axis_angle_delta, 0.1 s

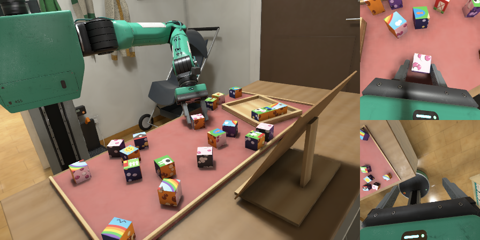R 514 -199 331, 0 0 -100, 0 -100 0, 110. L 395 454 33, 61 -16 -78, -26 -96 -1, 52. Base. Camera 1077 73 385, -83 38 -41, 46 88 -11

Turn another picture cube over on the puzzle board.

right position: 0.0 0.0 0.0
left position: 0.7 -0.1 0.5; rotation: 0.27 0.96 0.00 19.1
base: 0.0 0.0 0.0
